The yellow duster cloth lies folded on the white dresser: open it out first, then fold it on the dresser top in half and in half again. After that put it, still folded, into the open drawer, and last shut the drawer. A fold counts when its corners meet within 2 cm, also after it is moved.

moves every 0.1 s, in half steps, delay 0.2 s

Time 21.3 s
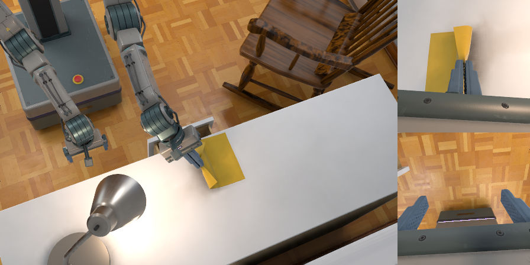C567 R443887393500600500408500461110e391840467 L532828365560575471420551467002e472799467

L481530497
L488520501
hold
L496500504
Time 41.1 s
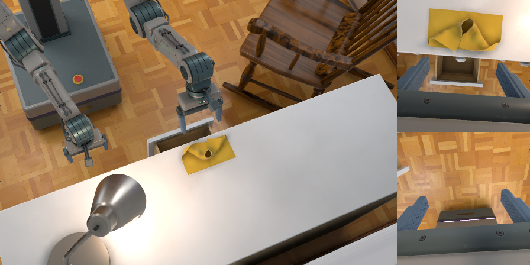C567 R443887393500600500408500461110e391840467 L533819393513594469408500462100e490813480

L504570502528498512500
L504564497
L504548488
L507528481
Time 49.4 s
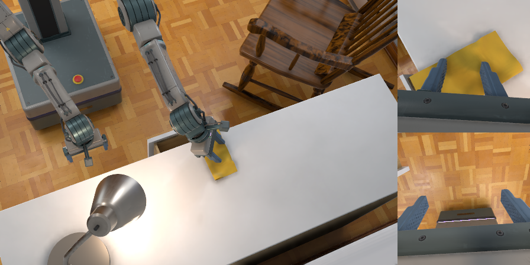C567 R443887393500600500408500461110e391840467 L549837379554584490480500402050e483788469

L491460513496498503520
L486448520487494507500
L478450525476490512500
L474464529469486518500
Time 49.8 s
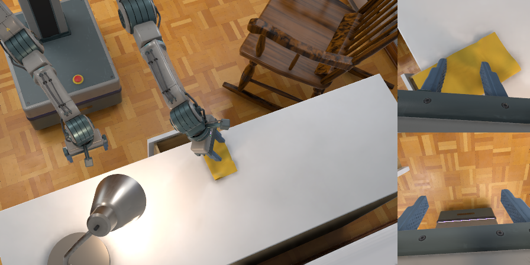C567 R443887393500600500408500461110e391840467 L549834380553584489481499402050e483791469

L474474529464484522500
L474482529461484523500
L473484527461484523500
L472484528461484523500
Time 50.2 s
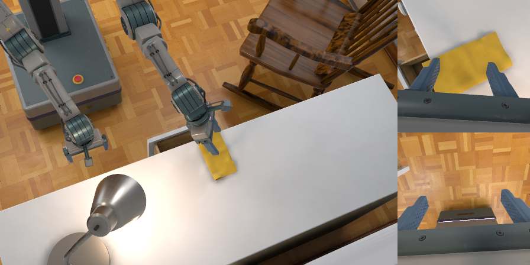C567 R443887393500600500408500461110e391840467 L545828384545586478490480403070e484807474

L473482527463484524500
L473482527461484523500
L473480527461482523500
L473482527461482523500
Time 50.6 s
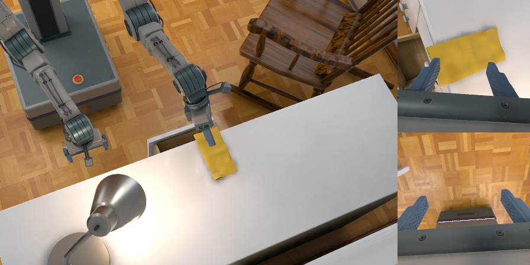C567 R443887393500600500408500461110e391840467 L541826389536585462503458409070e486819482

L473480527463484524500
L476480526464484522500
L477480524467486521500
L483486516477490515500
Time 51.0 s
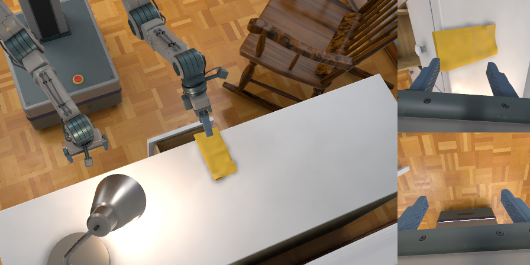C567 R443887393500600500408500461110e391840467 L537823393529579447519441422070e488829489

hold
hold
hold
hold
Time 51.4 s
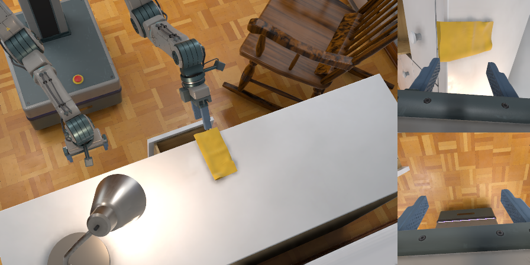C567 R443887393500600500408500461110e391840467 L534822396526575439529433431070e489834495

hold
L500508513488500494500
L500520522474500489500
L499532533465500485500
L500534536462500483470
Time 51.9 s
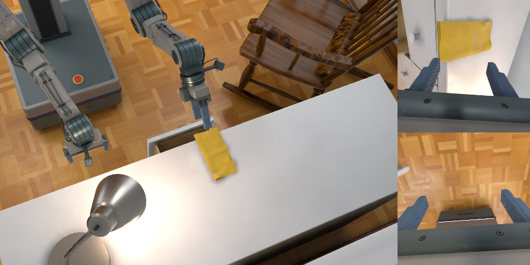C567 R443887393500600500408500461110e391840467 L534823397527572436528431434070e489835496

L498534535462500483500
L499536529460500482500
L501538516460500482500
L501542503459500484500
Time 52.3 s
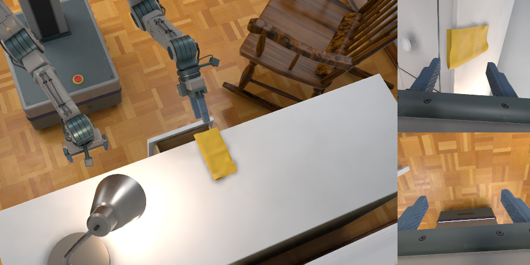C567 R443887393500600500408500461110e391840467 L535829402533554422521416450057e488849511

L505538489462500486500
L508534479469500486500
L510522471479500489500
L514512464
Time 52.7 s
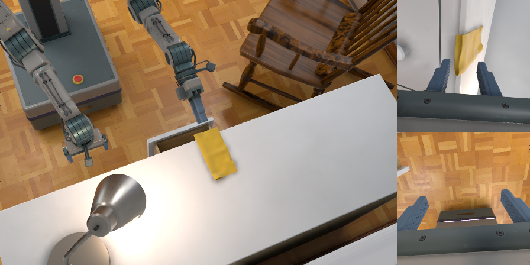C567 R443887393500600500408500461110e391840467 L536836402537532413512405471040e484858524

L515502461
L514498462
L508498475
hold
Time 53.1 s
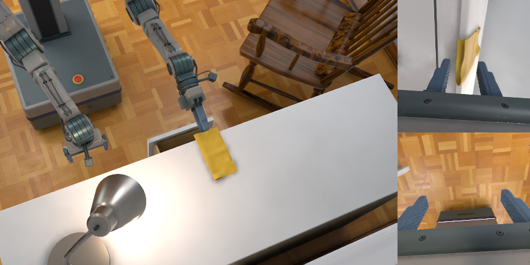C567 R443887393500600500408500461110e391840467 L538839396538524411509403478040e483858523

L499496497
hold
hold
L497496501500500500460
hold
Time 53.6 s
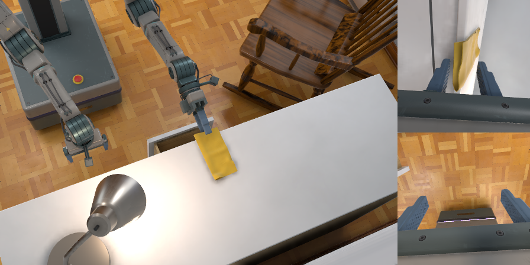C567 R443887393500600500408500461110e391840467 L539839394538524411509403478040e483856520

L497496501
hold
hold
hold
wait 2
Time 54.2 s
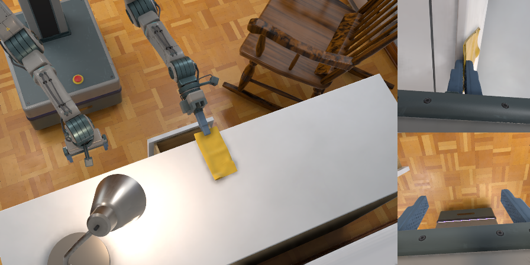C567 R443887393500600500408500461110e391840467 L539838393538524411509403478002e483856520

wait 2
L496496507514500507500
L494492512531500514500
L489486521542500519500
L485482530546500519500
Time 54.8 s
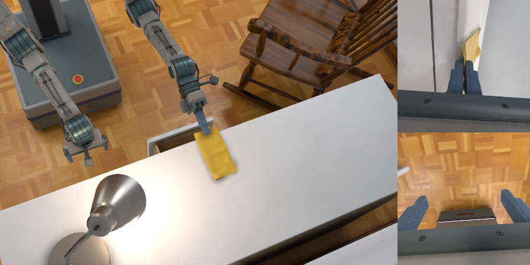C567 R443887393500600500408500461110e391840467 L539839394537528411511404474002e483856520

L482480536546500519500
L483476538546500519500
L484472537546500519500
L485472530548500520500
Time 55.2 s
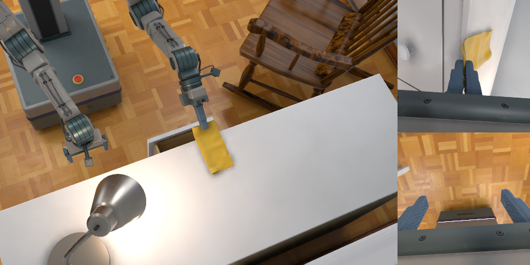C567 R443887393500600500408500461110e391840467 L537836399533554422520416450002e486851514

L493468514548500520500
L498468499547500522500
L504466488546500521500
L505466482546500519500
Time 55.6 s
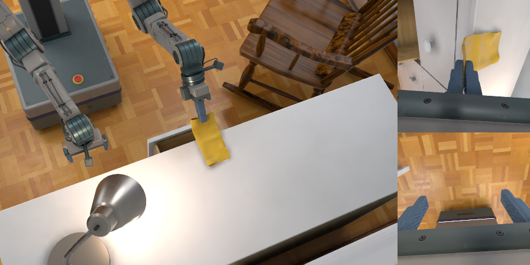C567 R443887393500600500408500461110e391840467 L536832403525576440529435430002e490843505

L505468478543500517500
L506468474539500515500
L510472471526500511500
L512474468
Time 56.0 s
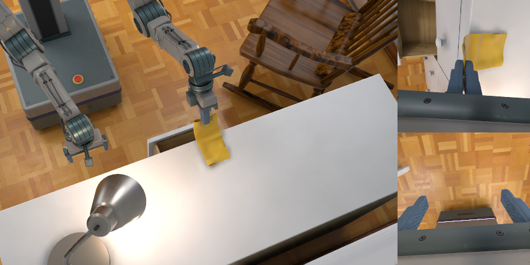C567 R443887393500600500408500461110e391840467 L537827399516591462535459416002e492826490

L514482464
L514486464
L508490475
hold
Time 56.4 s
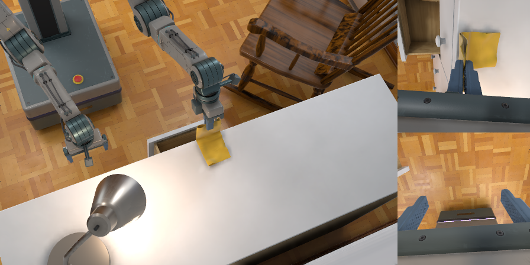C567 R443887393500600500408500461110e391840467 L539824393512595470537468413002e493812482

hold
hold
hold
L505498487
L513502471498498499500
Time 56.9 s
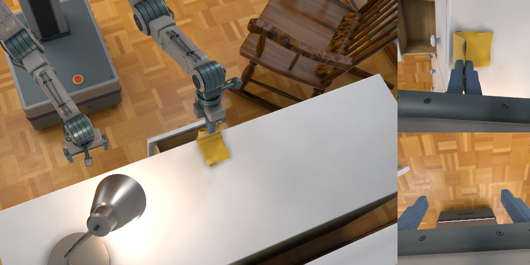C567 R443887393500600500408500461110e391840467 L540824391513595470536467413002e493808480

L516504459
L517510457496498498500
L516516459496498498500
L514522462
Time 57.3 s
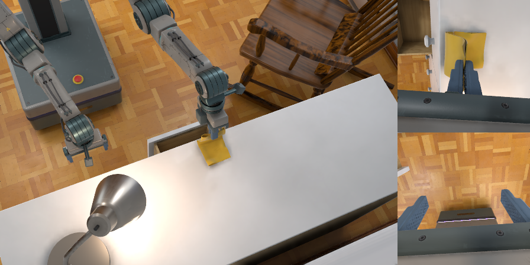C567 R443887393500600500408500461110e391840467 L543825386513594470537467413002e494803478

L512526468496498498500
L508528475
L505528482
L503526490498498499500
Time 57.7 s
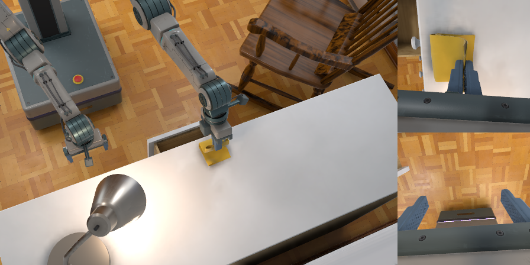C567 R443887393500600500408500461110e391840467 L546829379514594468538465414002e494793475

L500522496
L497520501
L496510503
hold
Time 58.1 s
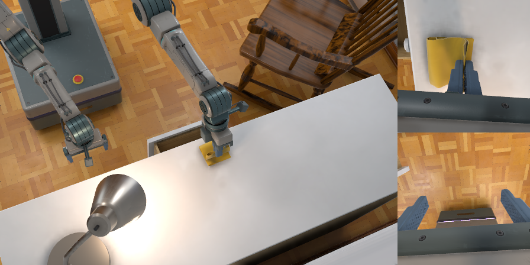C567 R443887393500600500408500461110e391840467 L547834376515593468538464415002e494786474

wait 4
L495496506500500500521
hold
hold
hold
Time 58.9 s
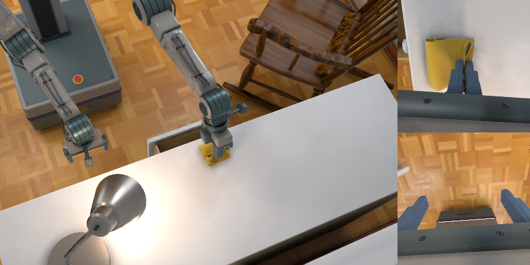C567 R443887393500600500408500461110e391840467 L547836376515593467538464415002e494785473

hold
hold
L496490503498500499506
L499478497495500497500
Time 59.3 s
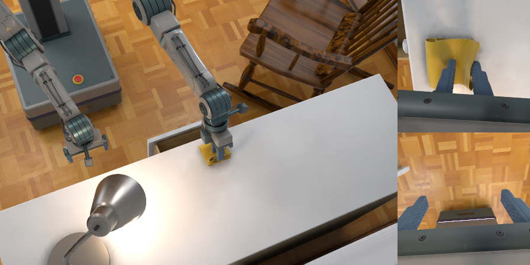C567 R443887393500600500408500461110e391840467 L547836376514593468538464415023e494785473

L501466498493500496540
L496460507493500496500
L489454526496502498500
L479450550502504501500
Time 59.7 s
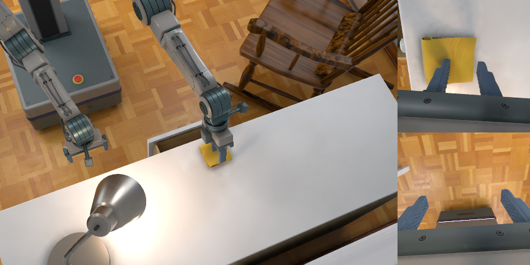C567 R443887393500600500408500461110e391840467 L547833375515593466538462416050e494785473

L474448565506504501500
L474454565506504501500
L480466548505502503500
L488482528504502502500
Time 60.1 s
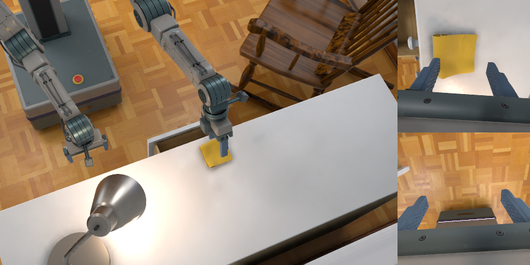C567 R443887393500600500408500461110e391840467 L545826381515592465537462415069e494799477

hold
hold
hold
hold
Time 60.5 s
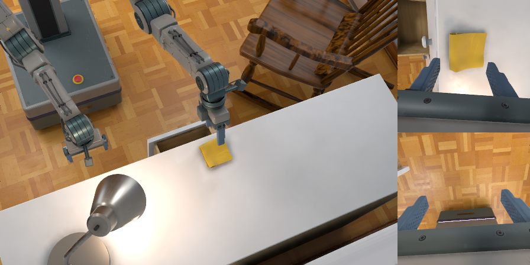C567 R443887393500600500408500461110e391840467 L543822387514593467536464414069e494804479

hold
hold
L497520501489502495510
L496546500479504492500
L496572500479504492500
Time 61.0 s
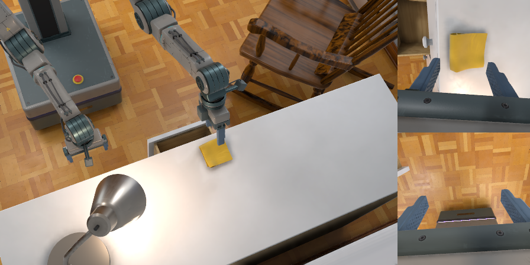C567 R443887393500600500408500461110e391840467 L543822387514593467536464414069e494804479

L497576501485502495500
L496574500
L496566500
L496552503
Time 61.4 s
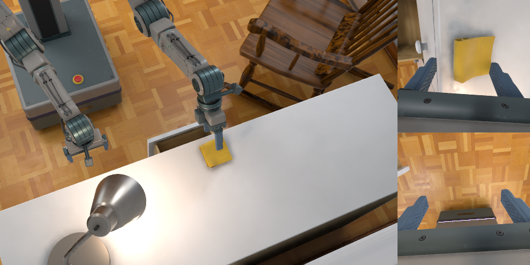C567 R443887393500600500408500461110e391840467 L543834387517589457533454417079e493816484

L497536501
hold
hold
L496498503
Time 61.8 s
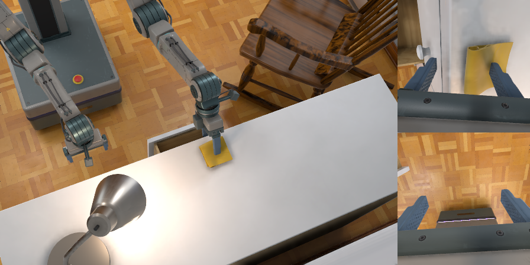C567 R443887393500600500408500461110e391840467 L543843387517588456533453418079e492822487

hold
hold
hold
L495498506
L493498514498500499500
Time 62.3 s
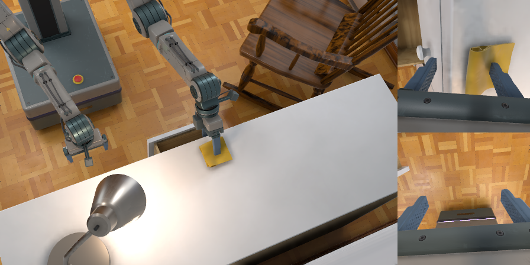C567 R443887393500600500408500461110e391840467 L543843387517588456532453418080e492822487

L487500525493498496500
L486504533486498493500
L482506536476498490500
L482508536469498486500
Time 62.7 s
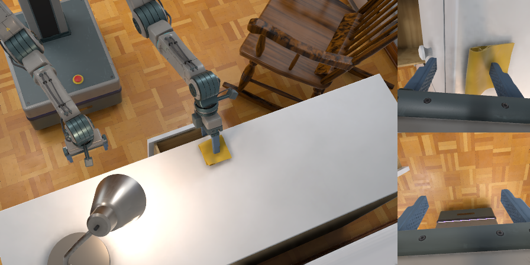C567 R443887393500600500408500461110e391840467 L542843389518588455532452419080e492825489

L485508530467498486500
L488506523469498486497
L493496510467498486500
L498488499463500484485
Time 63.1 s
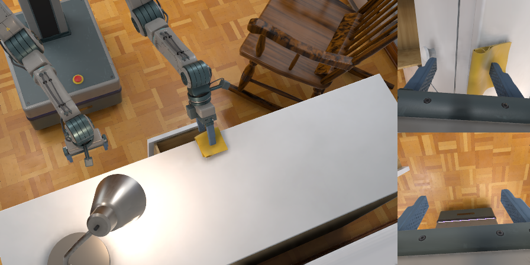C567 R443887393500600500408500461110e391840467 L540844395524578442530437428080e489839500

L502480492457500483500
L504476488455500482473
L503472490455500482500
L502470492456500480488
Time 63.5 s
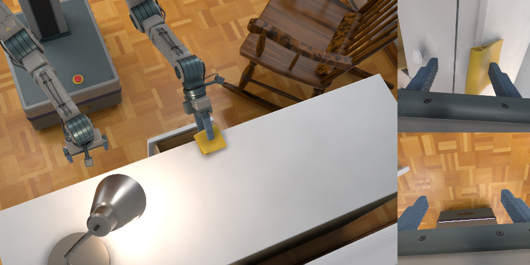C567 R443887393500600500408500461110e391840467 L539844395531562428524422443065e487848509

L499474497456500480500
L497478501458500481500
L496486503471500487500
hold
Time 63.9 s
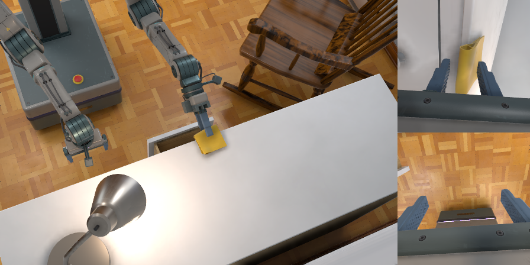C567 R443887393500600500408500461110e391840467 L540840393536538415515408465040e485853516

L497494501493500496500
hold
hold
L499496502500500500500
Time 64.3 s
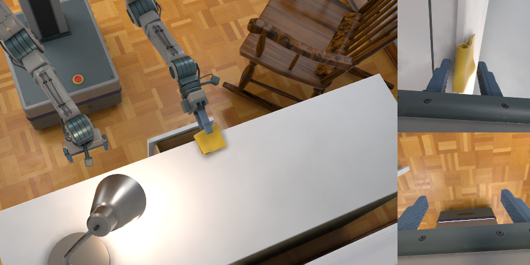C567 R443887393500600500408500461110e391840467 L540838394538525411509403477040e483856520

L499496502500500500460
hold
hold
hold
hold
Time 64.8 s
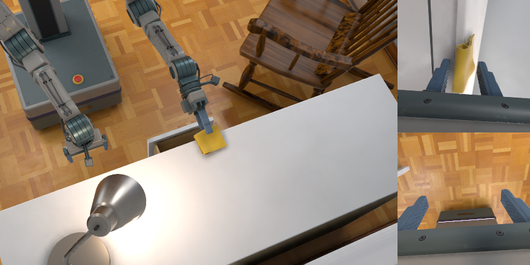C567 R443887393500600500408500461110e391840467 L540838394538524411509403478040e483856520

hold
hold
hold
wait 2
L494490512515500505500
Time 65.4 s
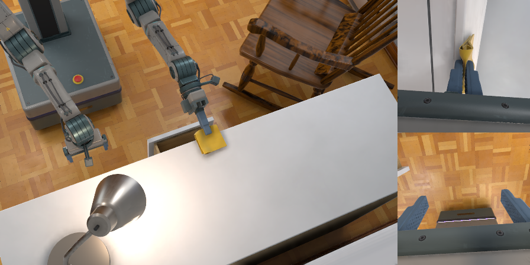C567 R443887393500600500408500461110e391840467 L540838394538524410509403478003e484856520

L488484523529500513500
L485476535540500518500
L483474538544500520500
L485478539545500518500
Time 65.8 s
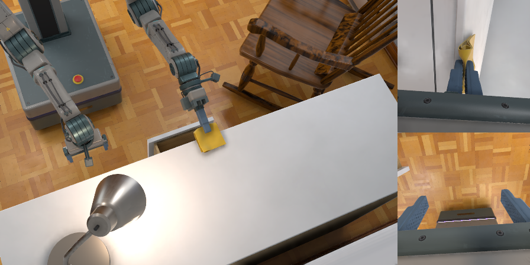C567 R443887393500600500408500461110e391840467 L539837396537534413513406469003e484855519

L486484538545500518500
L488490537546500519500
L489494535546500521500
L489496535546500521500
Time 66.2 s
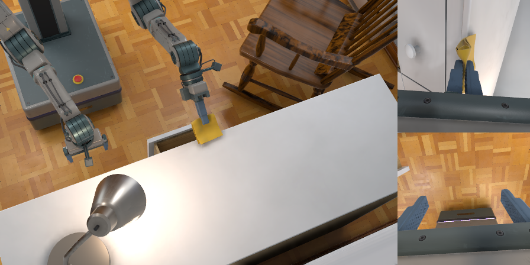C567 R443887393500600500408500461110e391840467 L537834402532558425522419446003e488850514

L489498535546500519500
L491498536545500518500
L492498534545500518500
L493498532545500518500
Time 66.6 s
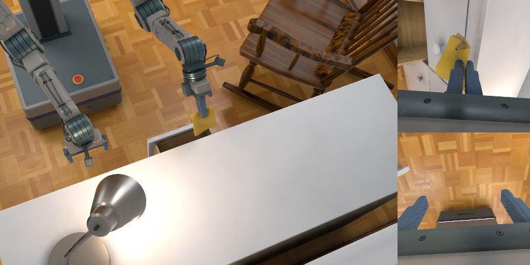C567 R443887393500600500408500461110e391840467 L536834408524579443530439427003e492844507

L494500530546500519500
L495500529544500520500
L495498527540500518500
L497496519528500512500
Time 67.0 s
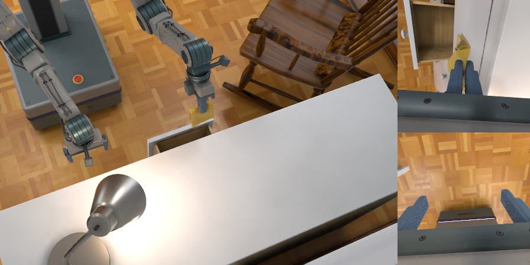C567 R443887393500600500408500461110e391840467 L535835413515593466536463414003e494836500

hold
hold
hold
hold
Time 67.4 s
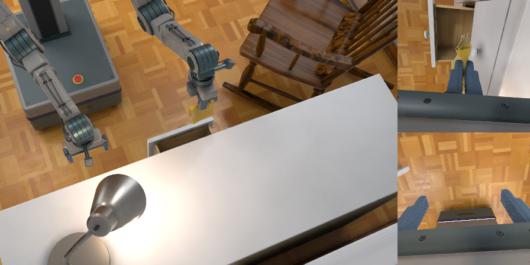C567 R443887393500600500408500461110e391840467 L535835416508598481538479410003e495829494

hold
hold
hold
hold
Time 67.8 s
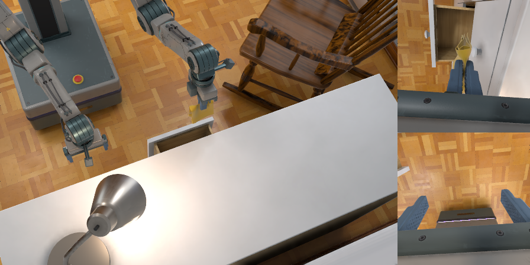C567 R443887393500600500408500461110e391840467 L535835416508598481538479410003e495829494

R497500501 L497502501
R497510501e500510496 L497510501e499510497
R497524501e500524496 L497522501e499522497
R497538501e500538496 L497536501e500536496
R499550502e500546496 L497548501e499546497
R499560502e498550495 L497560501e498554499
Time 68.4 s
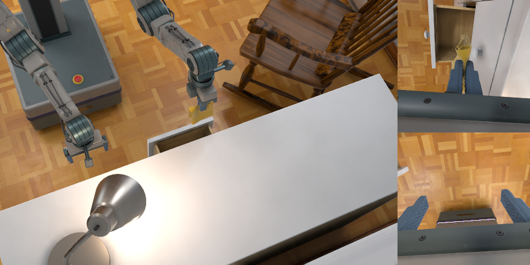C567 R443890393500600500408500461110e391842467 L535838416509598481538479410003e495831494

R499560502e498552495 L497560501e498554499
R497556501e498552495 L499556502e500552500
R497552501e500550496 L498550504e501550498
R497548501e500550496 L498548504502500501500e501548498
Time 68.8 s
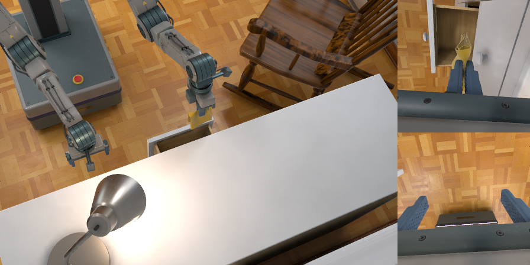C567 R443900393500600500408500461110e391850467 L535848416508598481538479410003e495840495

R499548502e500550496 L496548503e500548496
R500550500e500550496 L497550501e500550496
R500552500e500552496 L497550501e499552497
R498552499e500552496 L497552501e499554497
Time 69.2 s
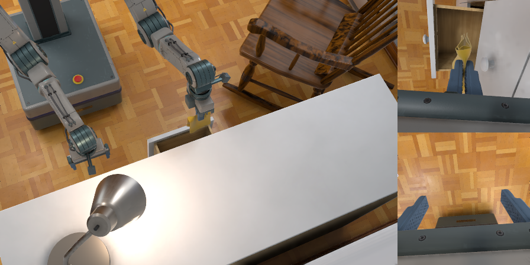C567 R443909393500600500408500461110e391859467 L535857416508598481538479410003e495849495

R497552501e500554496 L497550501e499554497
R497554501e499554497 L497552501e499554497
R497552501e499554497 L497552501e499554497
R499552502e499552497 L499552502e501554498
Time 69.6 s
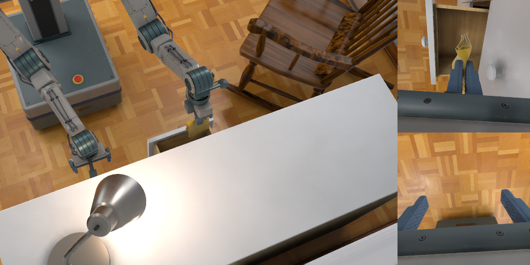C567 R443918393500600500408500461110e391869467 L535866416508598481538480410003e495858495

R499552502e500552496 L499552502e500554500
R499552502e500552496 L499550502e501552498
R497550501e500552496 L497550501e499552497
R497546501e500552496 L497546501e500550496
